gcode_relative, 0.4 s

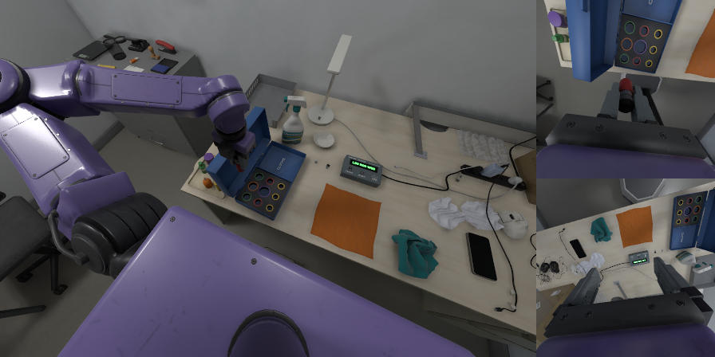R 428 -265 628, 0 0 -100, 0 100 0, 94. L 335 225 312, 0 2 -100, -4 -100 -2, 24. Base. Head 25 62. Camera 109 26 751, 43 20 -88, 42 -91 0

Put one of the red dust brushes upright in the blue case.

T2 G91 G1 X-0.4 Y-18.9 Z-79.3 A0.0 B0.0 C0.0 S20.3
